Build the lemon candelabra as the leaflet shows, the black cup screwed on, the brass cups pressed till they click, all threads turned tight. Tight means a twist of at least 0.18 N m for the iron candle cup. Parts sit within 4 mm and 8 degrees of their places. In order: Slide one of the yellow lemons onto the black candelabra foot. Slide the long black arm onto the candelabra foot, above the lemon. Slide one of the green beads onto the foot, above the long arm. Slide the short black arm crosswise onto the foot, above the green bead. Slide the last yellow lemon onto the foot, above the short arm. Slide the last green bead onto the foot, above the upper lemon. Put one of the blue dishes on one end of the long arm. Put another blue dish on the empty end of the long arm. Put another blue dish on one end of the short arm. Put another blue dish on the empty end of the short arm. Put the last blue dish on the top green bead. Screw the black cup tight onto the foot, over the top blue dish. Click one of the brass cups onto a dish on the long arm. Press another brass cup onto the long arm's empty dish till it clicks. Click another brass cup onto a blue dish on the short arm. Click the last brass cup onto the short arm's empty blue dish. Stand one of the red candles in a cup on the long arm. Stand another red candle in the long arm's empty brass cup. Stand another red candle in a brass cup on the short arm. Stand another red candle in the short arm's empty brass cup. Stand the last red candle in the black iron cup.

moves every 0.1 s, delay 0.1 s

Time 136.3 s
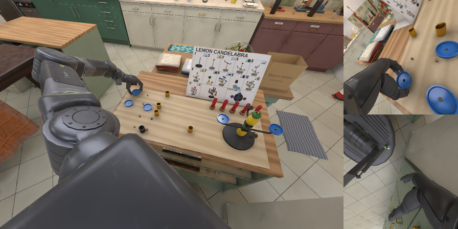C553 R561680190453549427542586530096t515488623i524605624m506606625r490540566l479539560e528621158 L439646410500600500414500449049t516486625i524421626m506423626r490457556l478458551e409555336 E544553

L541470484
L550474481t500480497i499509499
L555480479
L556483479
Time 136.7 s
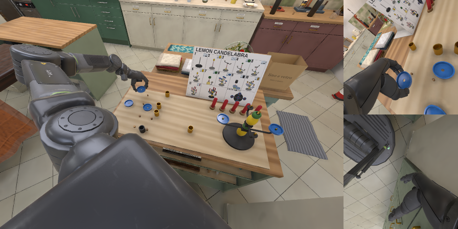C553 R561680190453549427542586530096t515488623i524605624m506606625r490540566l479539560e528621158 L455635404500600500414500449049t516486625i524421626m506423626r490457556l478458551e404551332 E544553

L557485479
L557485479
L557485478
L557485478t501481497
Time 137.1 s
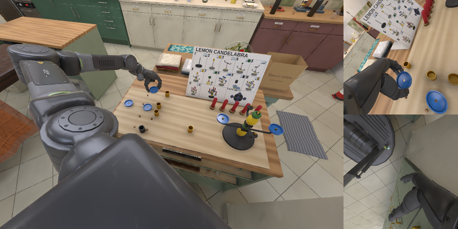C553 R561680190453549427542586530096t515488623i524605624m506606625r490540566l479539560e528621158 L474630397500600500414500449048t515486625i524421626m506422626r490457556l478458551e405552334 E544553

L557486479
L556486479
L557486478
L557486478
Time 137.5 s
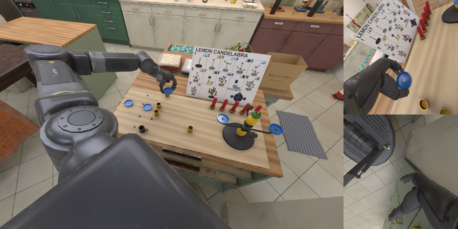C553 R561680190453549427542586530096t515488623i524605624m506606625r490540566l479539560e528621158 L499624387500600500414500449048t515486625i524421626m506422626r490457556l478458551e414555341 E544553

L557486478
L557485479
L556485478500501500500
L557485478e542505519
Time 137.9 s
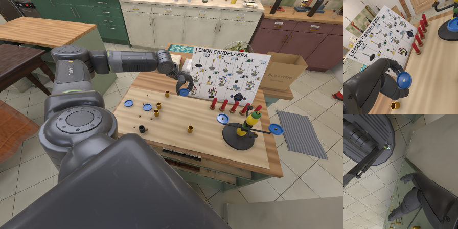C553 R561680190453549427542586530096t515488623i524605624m506606625r490540566l479539560e528621158 L521618378500600500414500449048t515486625i524421626m506422626r490457556l478458551e427559348 E544553

L556486479e546502518
L556486479
L556486478
L557485478
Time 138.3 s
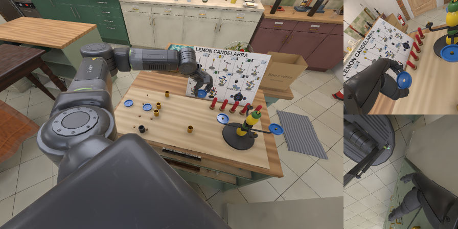C553 R560679190453549427542586530096t515488623i524605624m506606625r490540566l479539560e527621158 L543613370500600500414500449049t515486625i524421626m506423626r490457556l478458551e446560355 E544553

L556486478
L556486478
L556485479e557497499
L556486478e556493496
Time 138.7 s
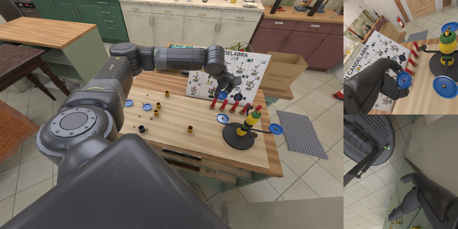C553 R560679190453549427542586530096t515488623i524605624m506606625r490540566l479539560e527621158 L565607361500600500414500449049t515486625i524421626m506423626r490457556l478458551e468560356 E544553

L553486480
L547489481
L536490486
L524493491
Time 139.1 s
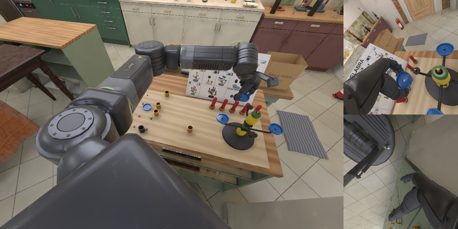C553 R560679190453549427542586530096t515488623i524605624m506606625r490540566l479539560e527621158 L585602353499600500414499449049t515486625i524421626m506422626r490457556l478458551e487558353 E544553

L511497497
L504500500
hold
hold
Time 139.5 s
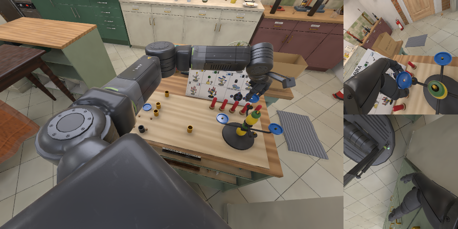C553 R560679190453549427542586530096t515488623i524605624m506606625r490540566l479539560e527621158 L590601352500600500414500449048t515486625i524421626m506422626r490457556l478458551e490558352 E544553

L500500500
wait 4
L499500500
L498500500
hold
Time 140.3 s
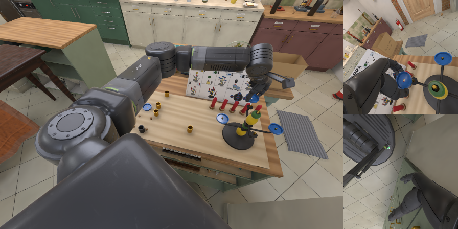C553 R560679190453549427542586530096t515488623i524605624m506606625r490540566l479539560e527621158 L589602352500600500414500449048t515486625i524421626m506422626r490457556l478458551e490558352 E544553

hold
hold
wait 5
L502502496
L505506491501500500500
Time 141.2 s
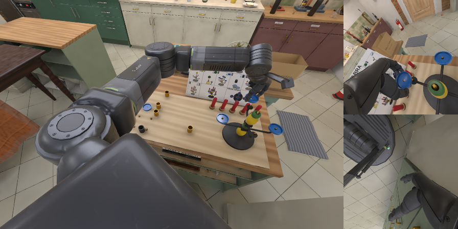C553 R560679190453549427542586530096t515488623i524605624m506606625r490540566l479539560e527621158 L589602352500600500414500449048t515486625i524421626m506422626r490457556l478458551e490558352 E544553

L506510489
L505511491501500501500
L502510495
L500509498
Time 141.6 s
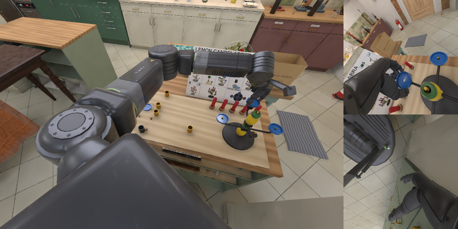C553 R560680190453549427542586530096t515488623i524605624m506606625r490540566l479539560e527621158 L591606348499600501414500449049t515486625i524421626m506423626r490457556l478458551e492560351 E544553

L500508500
L500509501
hold
L500502500
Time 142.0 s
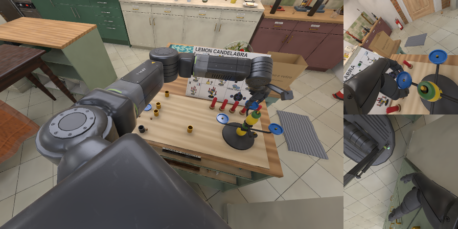C553 R560679190453549427542586530096t515488623i524605624m506606625r490540566l479539560e527621158 L591610348499600501414500449048t515486625i524421626m506423626r490457556l478458551e493562350 E544553

hold
hold
L500502500
L500504500t501486498i498507499m501507498
L500504500t500495500i499502500m500503500
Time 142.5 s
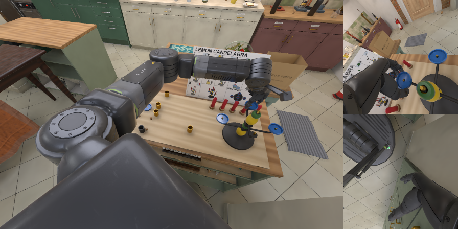C553 R560679190453549427542586530096t515488623i524605624m506606625r490540566l479539560e527621158 L591610348499600501414500449049t515486625i524421626m506422626r490457556l478458551e493562350 E544553

L500502501t500501500i500499500m500499500
L500499501t500501500i501499500
L499495500t500501500i501498500m500498500
L498488500t500502500i500498500m500498500e497491502
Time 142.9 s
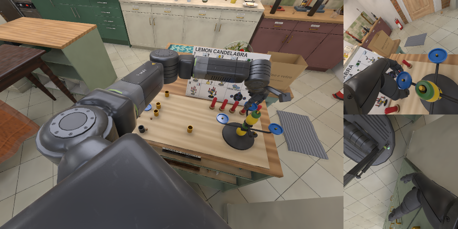C553 R560679190453549427542586530096t515488623i524605624m506606625r490540566l479539560e527621158 L591611348499600501414500449053t515488625i524420626m506421626r490457556l478458551e493563350 E544553

L494481501t500505500i500495500m500493500r500501501l500501501
L480481505500504500500t500508500i500492500m500491500r500501504
L463487509500508500500t500506500i500493500l501502505
L452496512500513500500r500501507l500501503
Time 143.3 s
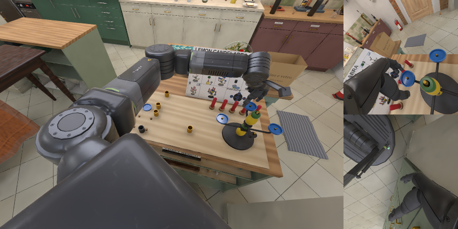C553 R560680190453549427542586530096t515488623i524605624m506606625r490540566l479539560e527621158 L584605349499600502411500454067t515495625i524412626m506412626r490458559l478459552e484560353 E544553

L449504513500518500500l501501506
L450509512499520500500r500501505
L453510512499520500500l501501504e446500503
L454511511499521500500l500500502
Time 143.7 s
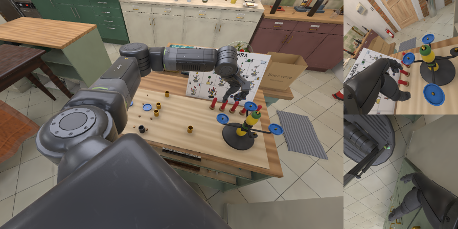C553 R560680190453549427542586530096t515488623i524605624m506606625r490540566l479539560e527621158 L567607353500600502403501474069t515496625i524411626m506411626r490460565l479461558e468561356 E544553

L454512511500521500500l500500501
L453512512500521500500
L454511512499520501500
L454511511499520501500
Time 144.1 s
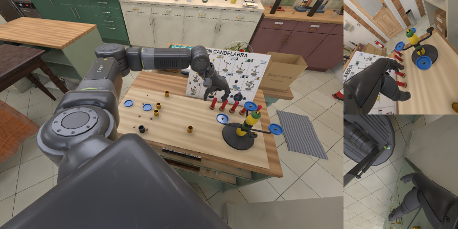C553 R560680190453549427542586530096t515488623i524605624m506606625r490540566l479539560e527621158 L546612359501600501400501506069t515496625i524411626m506411626r490460566l479461559e445561354 E544553

L454511511500521501500
L455511512500521500500
L455511512500521500500
L454511512500521501500
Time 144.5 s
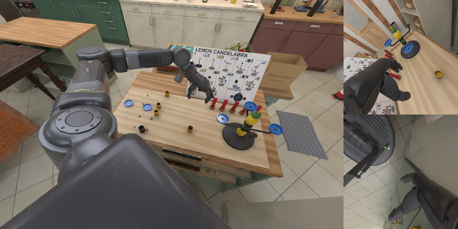C553 R560680190453549427542586530096t515488623i524605624m506606625r490540566l479539560e528621158 L527616363501600501406501534069t515496625i524411626m506411626r490460566l479461559e432561350 E544553

L454511511500521501500
L455512511499520501500
L455512511499520501500
L455511512500521501500e488496494
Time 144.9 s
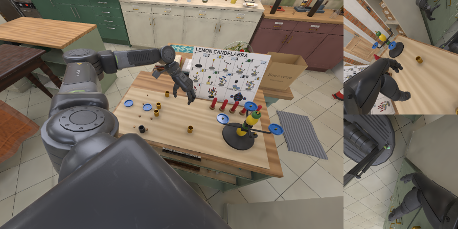C553 R560680190453549427542586530096t515488623i524605624m506606625r490540566l479539560e528621158 L511621367501600500417500555069t515496625i524411626m506411626r490460566l479461559e427561348 E544553

L455511512500521500500e490495495
L455511512500521500500
L455512511500521501500
L455512511500520501500
